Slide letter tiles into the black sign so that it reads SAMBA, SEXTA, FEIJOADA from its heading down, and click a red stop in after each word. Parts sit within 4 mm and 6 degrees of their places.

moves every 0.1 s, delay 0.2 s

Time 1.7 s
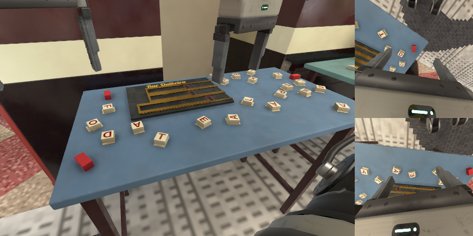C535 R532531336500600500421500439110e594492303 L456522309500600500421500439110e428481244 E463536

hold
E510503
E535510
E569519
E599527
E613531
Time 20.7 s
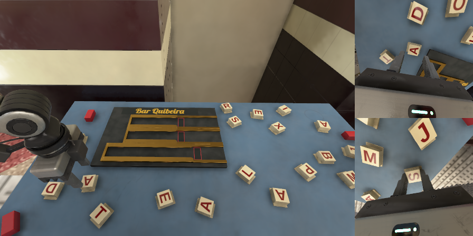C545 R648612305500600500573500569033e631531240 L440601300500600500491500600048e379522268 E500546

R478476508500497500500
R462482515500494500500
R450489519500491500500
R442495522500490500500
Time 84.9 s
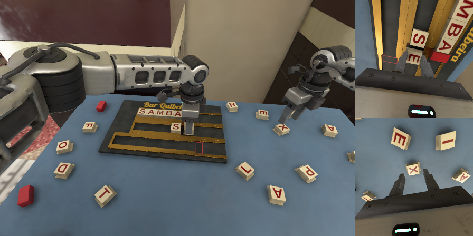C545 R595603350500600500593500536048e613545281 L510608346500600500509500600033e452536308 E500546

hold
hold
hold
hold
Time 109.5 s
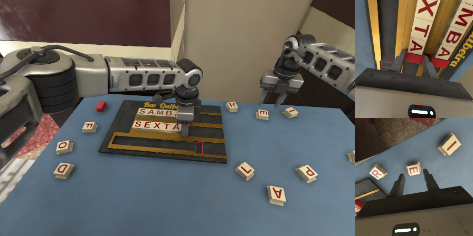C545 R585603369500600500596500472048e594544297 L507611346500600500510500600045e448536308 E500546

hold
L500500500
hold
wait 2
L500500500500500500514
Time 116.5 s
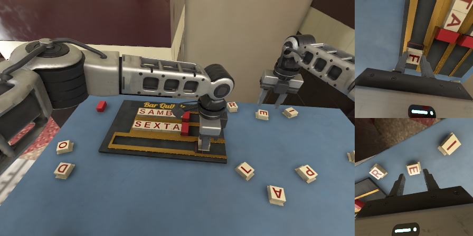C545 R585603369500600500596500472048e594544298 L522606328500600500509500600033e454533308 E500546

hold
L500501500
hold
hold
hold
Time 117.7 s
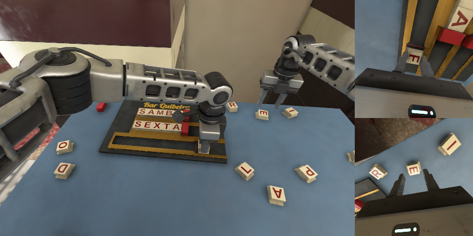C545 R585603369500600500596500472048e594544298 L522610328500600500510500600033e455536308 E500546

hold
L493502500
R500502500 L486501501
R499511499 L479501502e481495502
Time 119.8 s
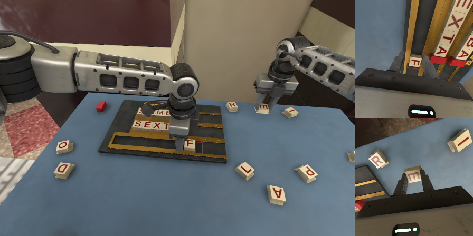C545 R576602364500600500600500493033e598545295 L500604327500600500517500599048e433530308 E500546

R449500468499459500500e497503501 L433501487500515501500e442493471
R449500468499459500500 L433501486500515501500e443494465
R449500468499459501500 L432500486500514500500
R449501468499459501500 L433500487499514500500
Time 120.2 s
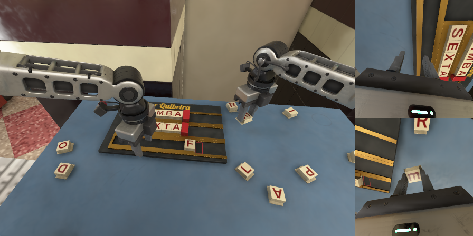C545 R555601350501600500587499550033e600546293 L472603322500600500537500593048e407527298 E500546

R452501470500461500500 L433500487499514501500
R456500473500464500500 L433500487500514501500
R465502477499471500500 L432500486500514501500
R474506483499479500500 L432500487500515501500
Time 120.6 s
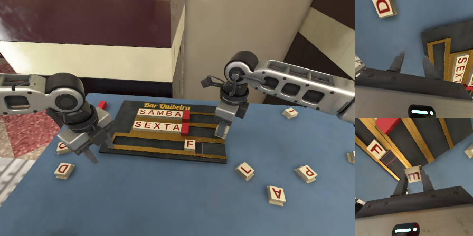C545 R534602336500600500543499590033e594548296 L443603316500600500555500583048e385527278 E500546

R485511491500488501500 L433501487500515500500
R492514496500495501500 L434500487500514500500
R497514498500498500500 L436500487500513501500
R499512499 L441500489500513501500
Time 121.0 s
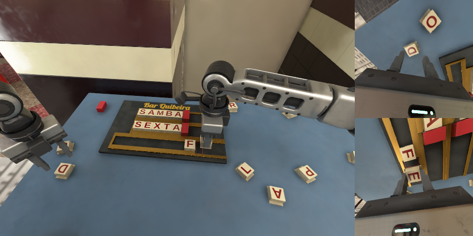C545 R522604329500600500511500599033e588549299 L414603310501600500572499569048e374529253 E500546

R500508500 L453501491500511501500
R501504501 L466500493500508501500
L481500496
R500501500 L491500499499502500500
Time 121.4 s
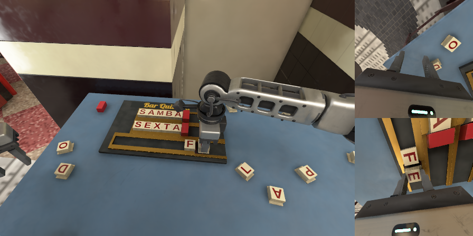C545 R522609328500600500509500600033e588552299 L390603305500600500583500556048e371531237 E500546

L497500500
hold
hold
L500500500
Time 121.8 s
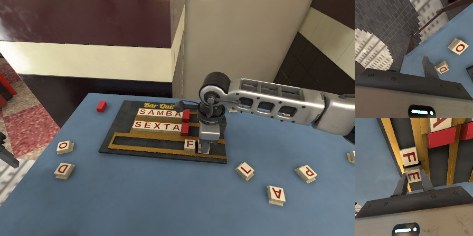C545 R522610328500600500509500600033e587552299 L384603304500600499586500552048e371531235 E500546

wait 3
R500501501500501500500
R500504501
R500506500
hold
hold
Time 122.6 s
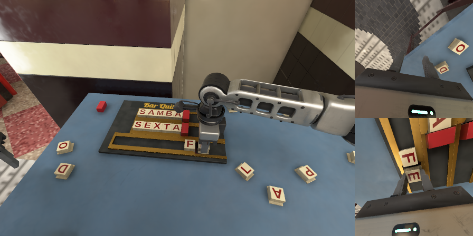C545 R522611328500600500510500600033e587552299 L384603304500600499586500552048e371531235 E500546

hold
R500501500
R500502500
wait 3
R494502500
R487501501
R481501502
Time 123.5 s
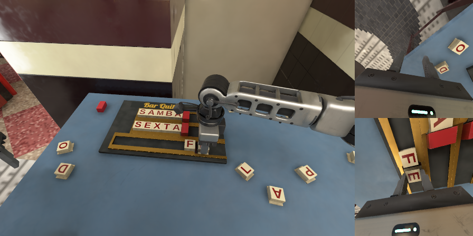C545 R522611328500600500510500600033e587553299 L384603304500600500586500552048e371531235 E500546

R478501502
R481501502
R486501501
R492501501
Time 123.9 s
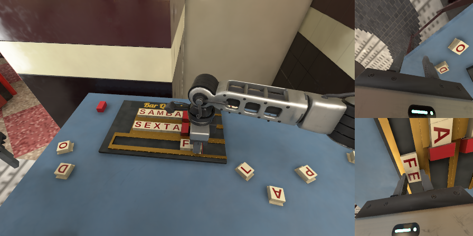C545 R515611329500600500510500600033e581553301 L384603304500600499586500552048e371531235 E500546

R497501500500500500515
R499501500
hold
hold
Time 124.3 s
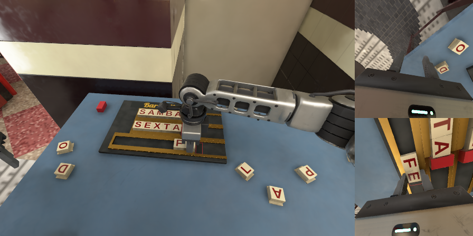C545 R511611329500600500510500600038e577553302 L384603304500600499586500552048e371531235 E500546

R500498500 L499498500
R501488500 L499488500
R504475500 L504478500e501503494
R522459498 L526473498
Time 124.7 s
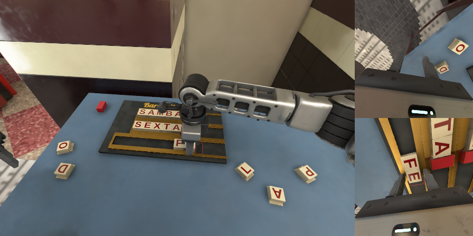C545 R511611329500600500510500600048e577553302 L384603304500600499585500552048e371531235 E500546

R539450497 L547473497500500500500
R539459496 L547479497
R528477496 L533489497
R515491498 L517496499
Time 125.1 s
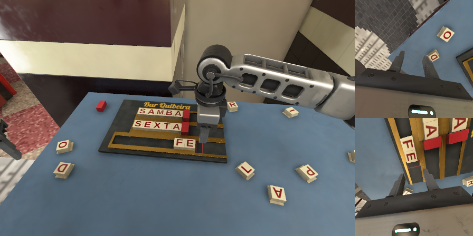C545 R521592329500600501510499600048e586546302 L397590303500600500586500552048e371531235 E500546

R507496500 L508498500
R503499500
L501500500
hold
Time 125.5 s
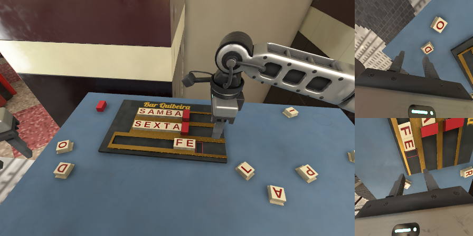C545 R527588328500600500510500600048e592542299 L404588302500600500585500552048e371530238 E500546

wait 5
B500500503
B498500512
B496500525
R499499499 B494500538
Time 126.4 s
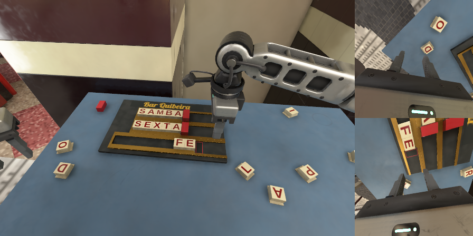C545 R527588328500600500510500600048e593542299 L404588302500600500585500552048e371530238 E500546

B492500549
R499500500 B490499559
R499500500 L499500499 B489499567
B488499573
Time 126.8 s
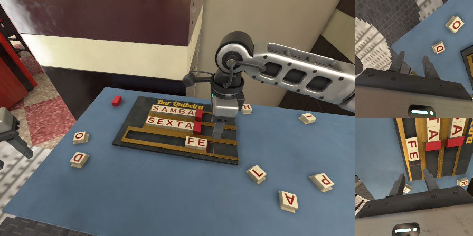C545 R527588328500600500510500600048e593542299 L404588302500600500585500552048e371530238 E500546

R500500500500499500500 B488499576
R500500500 B487499577
B488499576
B488500572
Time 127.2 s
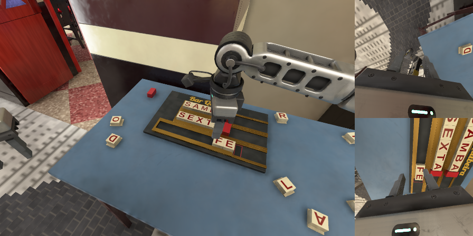C545 R527588328500600500509500600048e592542299 L404589302500600500585500552048e371530238 E500546

B490500565
B491500557
B492499547
B494499536
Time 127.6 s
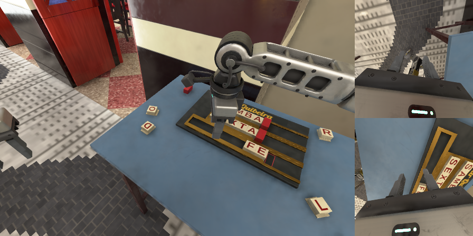C545 R527588328500600500509500600048e592542299 L404589302500600500585500552048e371530238 E500546

R501500500 L501500500 B496500523
R501500500500501501500 L501500501 B499500511
R501500500 L501500502
L501500501
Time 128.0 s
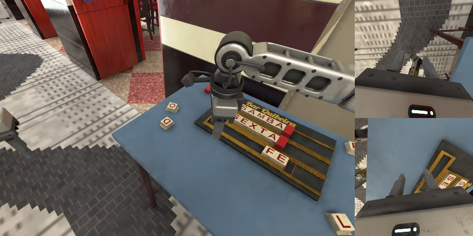C545 R527588328500600500509500600048e592542299 L404588302500600500585500552048e371530238 E500546

hold
hold
hold
hold
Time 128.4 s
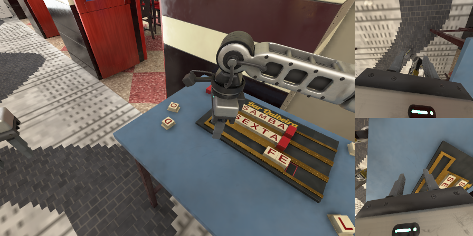C545 R527588328500600500510500600048e593542299 L404589303500600500585500552048e371530239 E500546

R511501497500509500500
R523502494500521500500
R540504490500535500500
R552504487500546500500
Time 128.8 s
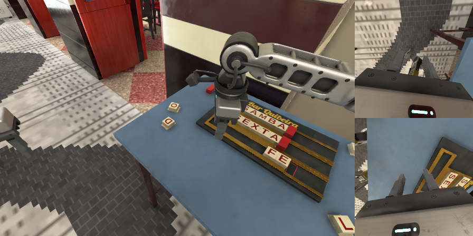C545 R531589327500600500519500598048e595543298 L404589303500600500585500552048e371530239 E500546

R560505484500553500500
R562506483500555500500
R562506483500556500500
R562505484499556500500
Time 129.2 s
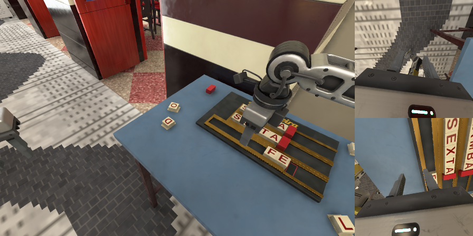C545 R553591321499600501577500563048e611543284 L404589303500600500585500552048e371530239 E500546

R562505484499556500500
R562506484500556499500
R562506483500556499500
R563505484500556500500
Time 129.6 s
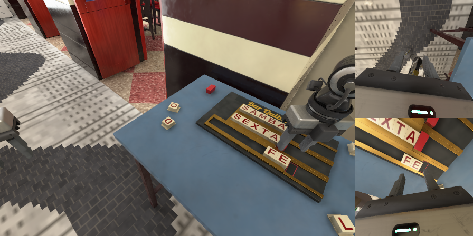C545 R580593314499600500599501485048e625539262 L404589303500600500585500552048e371530239 E500546

R563505484500556500500
R562506484499555500500
R562506483499555500500
R563506483500556500500
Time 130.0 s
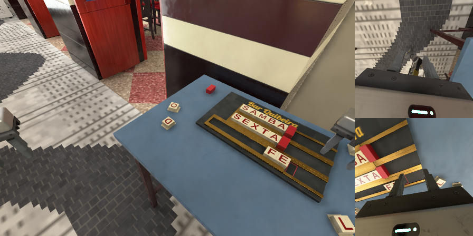C545 R607595308500600501555501417048e631531242 L404589303500600500585500552048e371530239 E500546

R563505484500556499500e500492481
R562505484500556499500e499496487
R562505484500555500500e500499493
R562506483500555500500
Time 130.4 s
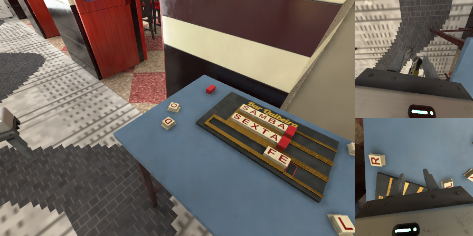C545 R634598301500600500476500403048e631525231 L404589303500600500585500552048e371530239 E500546

R562506484500555499500
R561506484499555499500
R558505485500553500500
R554504486500549500500
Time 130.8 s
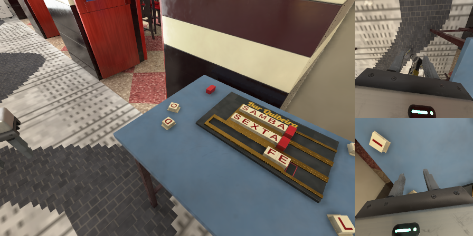C545 R661600294500600500412500452048e631526230 L404589303500600500585500552048e371530239 E500546

R544504489500539499500
R531503493500528499500
R518502496500516499500
R508501498499507499500
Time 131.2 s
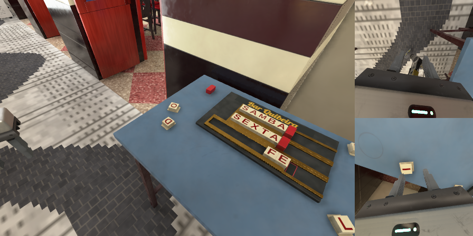C545 R682602288500600500401500516048e631530238 L404589303500600500585500552048e371530239 E500546

R503501500
R501500501500501500500
hold
hold
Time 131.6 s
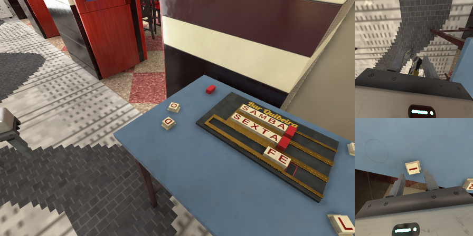C545 R685603287500600499404500527048e631532242 L404589303500600500585500552048e371530239 E500546

hold
R501511499
R501521499
R501525499
R501522500
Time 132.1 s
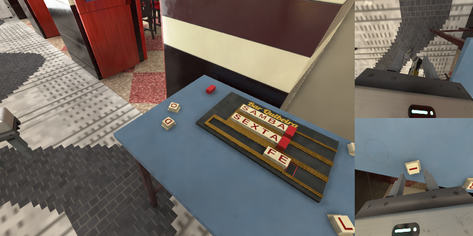C545 R685604287500600500404500528048e631533243 L404589303500600500585500552048e371530239 E500546

R500514500
R500507500500500500474
hold
hold
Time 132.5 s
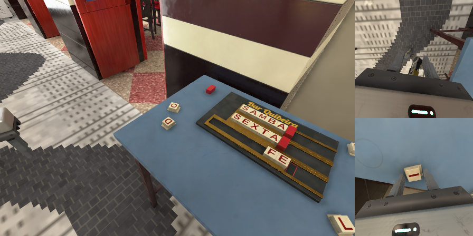C545 R686613287500600500404500528048e630537247 L404589303500600500585500552048e371530239 E500546

hold
R500499500
R500489500
R498478501500499500500
R488473502500497500500
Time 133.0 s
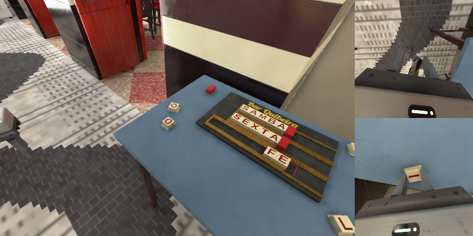C545 R686613287500600500404500528033e630537247 L404589303500600500585500552048e371530239 E500546

R475476506500493500500
R460483509500488500500
R446489513500484501500
R437494515500481501500
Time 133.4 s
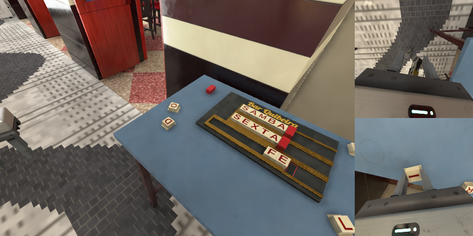C545 R680604288500600500403501523033e631530239 L404589303500600500585500552048e371530239 E500546

R433498516500480501500
R432501516500479501500
R432501516500478501500
R431501516500476501500
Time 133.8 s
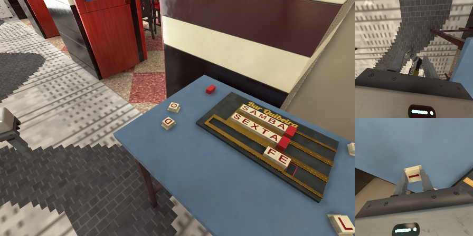C545 R655600294501600500400501496033e631524229 L404589303500600500585500552048e371530239 E500546

R431501516500474501500
R432501516500473501500
R432500516500472500500
R432500516500472500500
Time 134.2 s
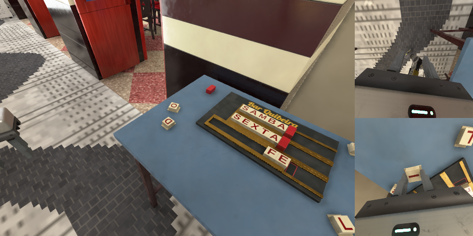C545 R626601301501600500407501462033e631525232 L404589303500600500585500552048e371530239 E500546

R433500516499473501500
R433500516499473501500
R433500516500473500500e487525549
R432500516501474500500
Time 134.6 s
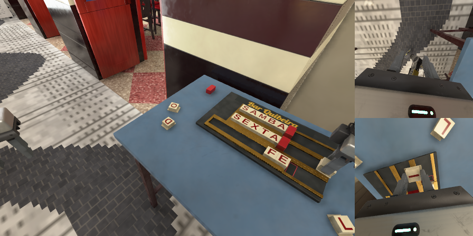C545 R597601307500600500430500428033e630534245 L404589303500600500585500552048e371530239 E500546

R433500516500475500500
R433501515500477501500
R433500516500479501500
R432500516500482500500e457511552
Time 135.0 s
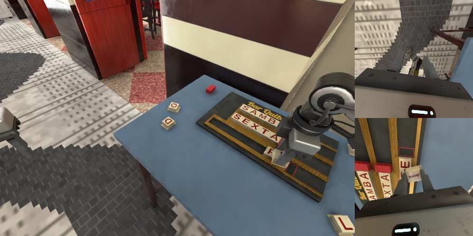C545 R568600314501600500463500407033e622545267 L404589303500600500585500552048e371530239 E500546

R432500516500484500500e451506549
R432499516501487501500
R432500515501490501500
R432500515500492500500
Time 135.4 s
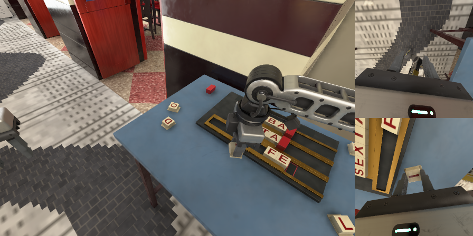C545 R539601320501600500491500400033e603550289 L404589303500600500585500552048e371530239 E500546

R433500516500494500500
R436500515501493501500
R440500514501490501500
R451500512500489501500
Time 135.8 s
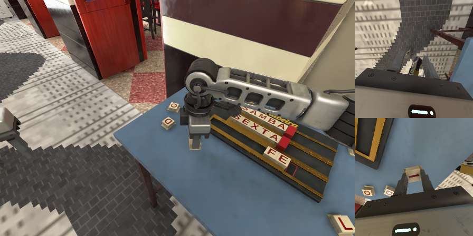C545 R510601327501600499503499400033e577552303 L404589303500600500585500552048e371530239 E500546

R464500509500491501500
R479500505501494501500
R491500503501497501500
R497500502
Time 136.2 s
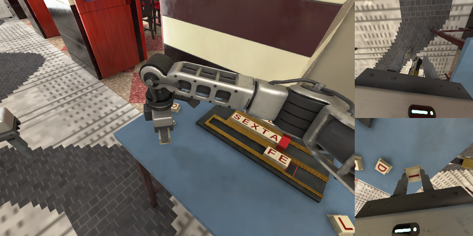C545 R489601332501600499518499402033e556550306 L404589303500600500585500552048e371530239 E500546

hold
hold
R500500500
hold
